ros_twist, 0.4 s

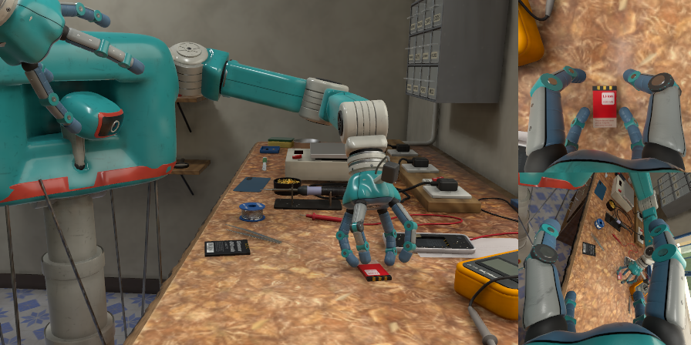R 400 -81 304, -35 79 -50, 90 44 7, 126, tips 0 -73 123, 72 0 123, 0 72 123, -72 0 123. L 595 255 32, 39 -27 -88, 14 -93 34, 64, tips 0 39 123, 39 0 123, 0 -39 123, -38 0 123. Camera 990 -296 308, -75 62 -22, 64 77 -1

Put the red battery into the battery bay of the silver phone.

right_twist: {linear: {x: 0.000, y: 0.000, z: 0.000}, angular: {x: 0.00, y: 0.00, z: 0.00}}
right_gripper: {position: 0.126}
right_thumb: {thumb_x: 0.000, thumb_y: 0.000, thumb_z: 0.000}
right_index: {index_x: 0.000, index_y: 0.000, index_z: 0.000}
right_middle: {middle_x: 0.000, middle_y: 0.000, middle_z: 0.000}
right_ring: {ring_x: 0.000, ring_y: 0.000, ring_z: 0.000}
left_twist: {linear: {x: -0.002, y: 0.000, z: -0.020}, angular: {x: 0.00, y: 0.00, z: -0.01}}
left_gripper: {position: 0.065}
left_thumb: {thumb_x: 0.000, thumb_y: 0.000, thumb_z: 0.000}
left_index: {index_x: 0.000, index_y: 0.000, index_z: 0.000}
left_middle: {middle_x: 0.000, middle_y: 0.000, middle_z: 0.000}
left_ring: {ring_x: 0.000, ring_y: 0.000, ring_z: 0.000}
